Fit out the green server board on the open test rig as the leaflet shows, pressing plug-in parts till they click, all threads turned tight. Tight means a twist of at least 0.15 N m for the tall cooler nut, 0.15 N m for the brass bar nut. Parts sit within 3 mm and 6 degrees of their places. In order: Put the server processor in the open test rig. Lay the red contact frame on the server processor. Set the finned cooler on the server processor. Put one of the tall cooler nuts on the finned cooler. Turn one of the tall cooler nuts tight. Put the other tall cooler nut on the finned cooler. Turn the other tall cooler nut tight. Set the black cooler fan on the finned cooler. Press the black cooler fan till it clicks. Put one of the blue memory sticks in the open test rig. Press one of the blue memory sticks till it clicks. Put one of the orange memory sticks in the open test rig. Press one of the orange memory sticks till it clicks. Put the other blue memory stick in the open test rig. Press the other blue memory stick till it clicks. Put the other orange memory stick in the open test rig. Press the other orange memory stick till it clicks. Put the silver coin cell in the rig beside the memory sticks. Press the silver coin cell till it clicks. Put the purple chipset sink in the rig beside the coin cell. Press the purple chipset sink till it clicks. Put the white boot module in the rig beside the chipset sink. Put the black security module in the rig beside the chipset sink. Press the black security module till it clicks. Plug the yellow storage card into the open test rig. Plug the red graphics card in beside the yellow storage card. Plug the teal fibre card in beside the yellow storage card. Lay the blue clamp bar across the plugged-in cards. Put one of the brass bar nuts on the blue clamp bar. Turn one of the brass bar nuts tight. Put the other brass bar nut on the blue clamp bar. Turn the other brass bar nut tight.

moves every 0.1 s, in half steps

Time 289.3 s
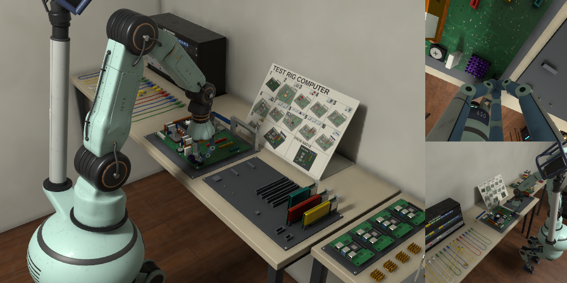C532 R492709566500600501558500419000t500494646i504503645m493504647e451585521

hold
R504518501i480488486
R504504501t500510493i488492491m515491488
R502484501t500496498i503501498m500500496
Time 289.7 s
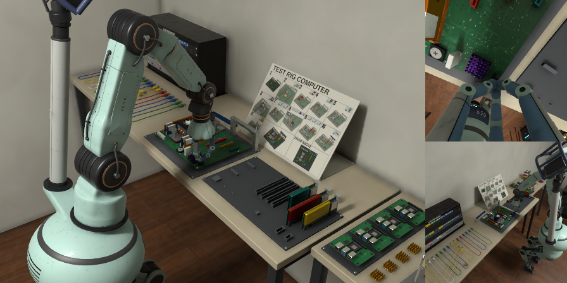C532 R492709566500600500558500419000t500493646i504503645m493504647e451585521

R505462497501500498500t500486500i514507501m489506499
R513442487503494499500t500485501i514508502m488507501
R527440477500484500500i511507502
R548454465500462500500
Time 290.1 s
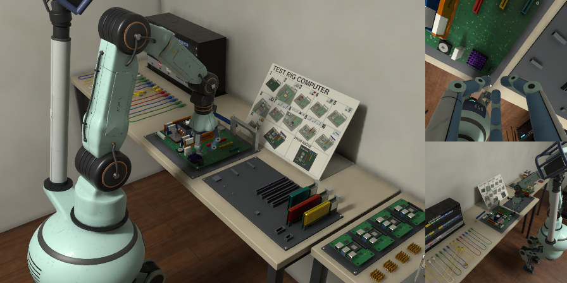C532 R495699564500600501563500422024t500479646i517510646m483509646e446583516

R562474455500440500500t500499500
R568488449498430499500m499501500
R570498448498428499500
R570502448498428499500
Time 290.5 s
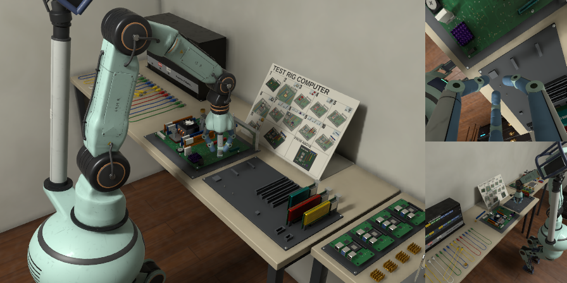C532 R510695554500600501592501460028t500478647i519511646m481511647e449583516

R570500448501428498500
R570500448501426498500
R569502447498428499500
R569502447498428499500
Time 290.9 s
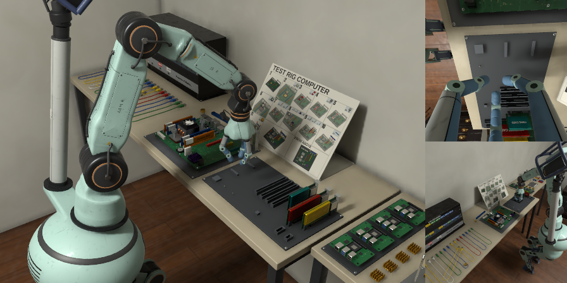C532 R525695542500600501599500512028t500478647i519511646m481511647e457586516

R569500447499428497500
R569500447499428497500
R570500450498428499500
R570502450498428499500
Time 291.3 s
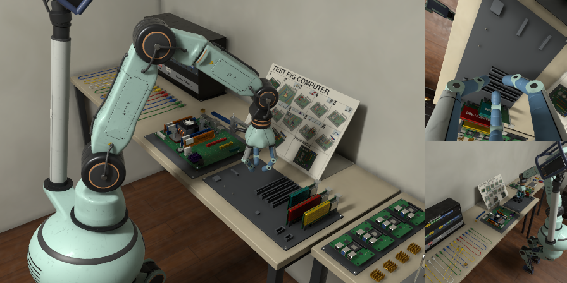C532 R540695531500600501579500561028t500478647i519511646m481511647e466590516

R570502448499426497500
R569500447501428498500
R568500449500428500500
R570500448498426499500
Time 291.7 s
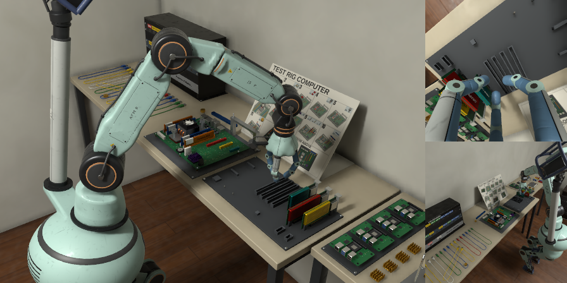C532 R555695520499600501536499593028t500478647i519511646m481511647e477595513

R570500448499428497500
R568500449501430498500
R568502449501430498500
R568502449499430497500
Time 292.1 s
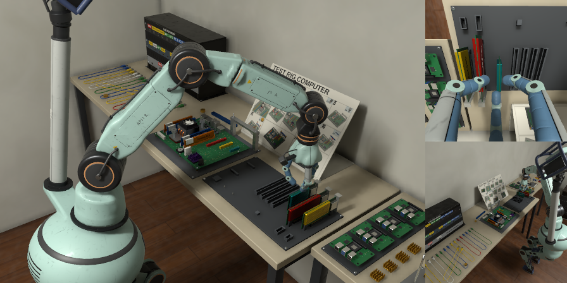C532 R570695509500600501484499599028t500478647i519511646m481511647e489604509

R565502452499434497500
R553504461498444499500
R543510468500456500500
R523518481501476498500
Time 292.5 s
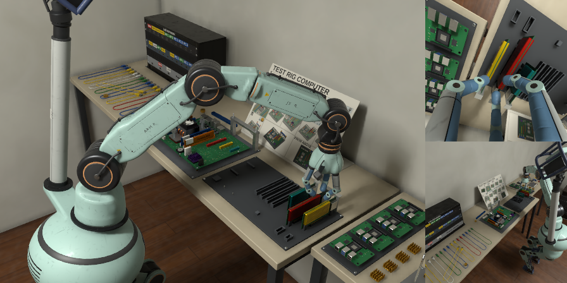C532 R582696500499600501444499583028t500478647i519511646m481511647e498613504

R509522492
hold
R500506500
hold
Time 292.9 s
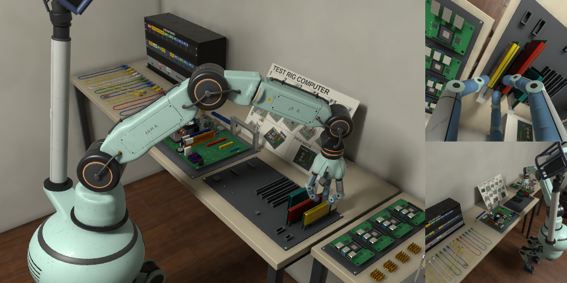C532 R583699499500600501442500581028t500478647i519511646m481511647e499615504

hold
hold
R501514503
R501526503
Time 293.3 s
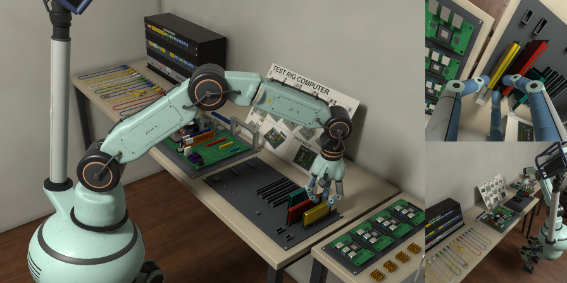C532 R584701499500600501442500581028t500478647i519511646m481511647e500615504

R499528502
R499522502498500499500
R500512500
R500504500
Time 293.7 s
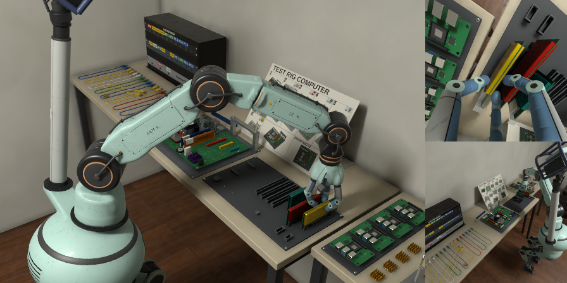C532 R584705499500600500442500581028t500478647i519511646m481511647e501616504

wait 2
Rt500505500i496498500m504498500
hold
Rt500505500i496498500m504498500
Rt500505500i496497500m504497500
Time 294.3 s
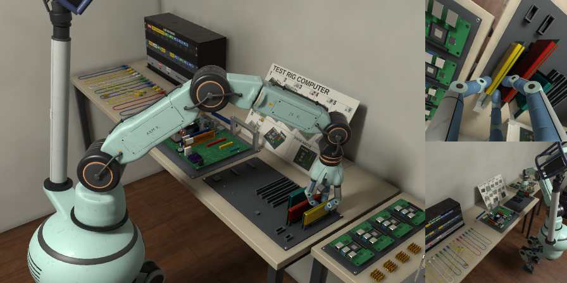C532 R584705499500600500442500581021t500482647i516510646m484509647e501616504

Rt500503500i496497500m504497500
Rt500499500i496497500m500499500
Rt500499499i495497499
Rt500509496i491494495m510494495
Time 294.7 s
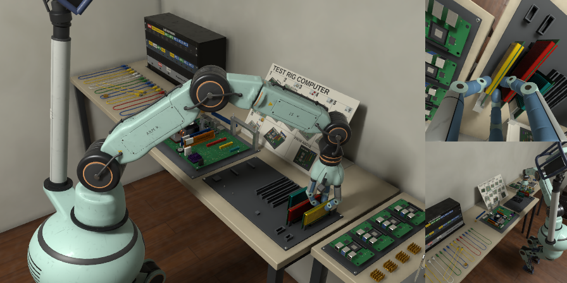C532 R583705499500600500442500581017t500482647i512508647m485508647e501616504

Rt500524488i477486483m527485482
Rt500534478i466479468m537479467
Rt500536474i467477465m533477465
Ri470477467m529477469
